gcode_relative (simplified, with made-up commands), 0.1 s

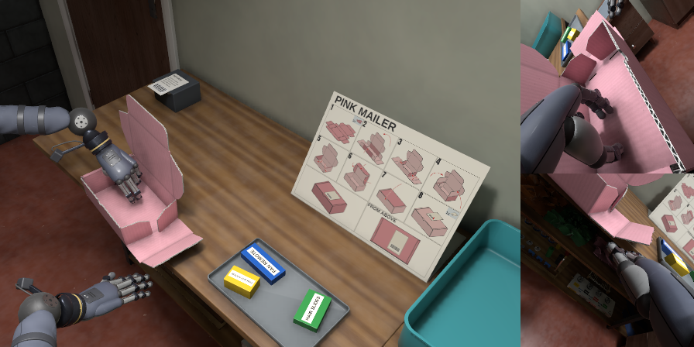R 406 -260 758, 14 0 -99, 99 4 14, 28, tips 56 104 74, 27 141 101, 5 154 102, -18 144 98, -40 123 85. L 653 -13 799, 21 -5 -98, 9 100 -3, 46, tips 15 -16 124, 24 -78 125, 6 -77 125, -10 -40 66, -22 -39 60. Base. Camera 160 -929 1750, 55 49 -67, 66 -75 0

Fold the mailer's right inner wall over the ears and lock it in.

T1 G91 G1 X6.7 Y0.5 Z-8.4 A0.0 B0.0 C0.0 S28.2
T2 G91 G1 X0.0 Y0.0 Z0.0 A0.0 B0.0 C0.0 S51.5
